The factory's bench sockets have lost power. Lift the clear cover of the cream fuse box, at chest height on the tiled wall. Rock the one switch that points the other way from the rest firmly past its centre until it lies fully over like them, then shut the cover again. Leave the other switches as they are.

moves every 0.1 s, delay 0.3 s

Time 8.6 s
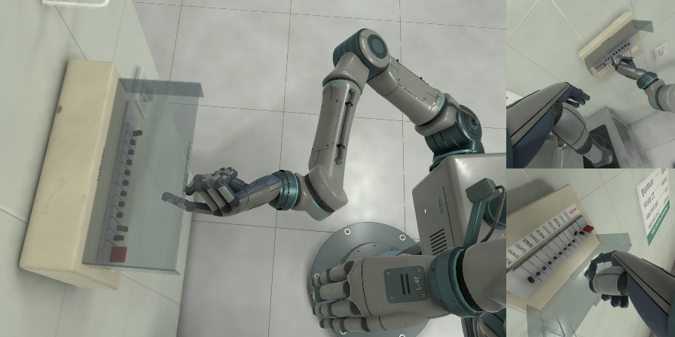C570 R476678311426461555445488418000t533578594i528610616m505529574r492526569l481529564e555714384 L534654266500600499600500505093t515510622i521397619m504395623r487394619l472398598e596681253

R497505496500499499500
hold
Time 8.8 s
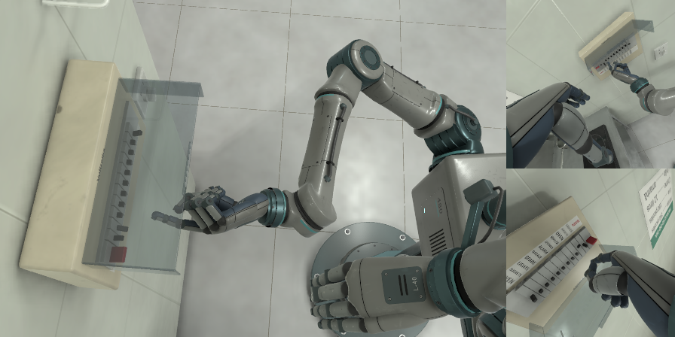C570 R472684306425463556444489418000t533578594i529610616m505529574r492526569l481529564e552716379 L534654266501600499600499505093t515510622i521397619m504395623r487394619l472398598e596681253

hold
hold
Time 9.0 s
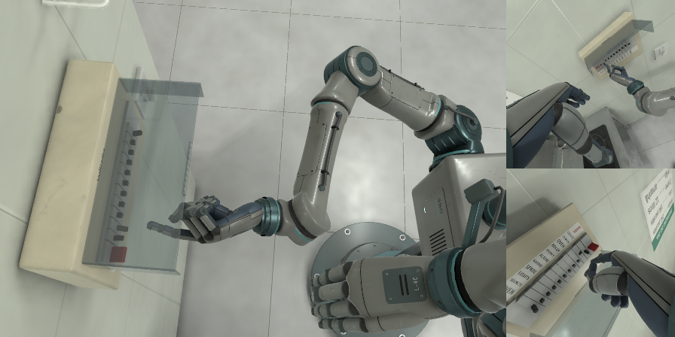C570 R470687303425464555444489418000t533578594i529610616m505529574r492526569l481529564e551717377 L534654266500600499600500505093t515510622i521397619m504395623r487394619l472398598e596681253

R498504500
R495509500
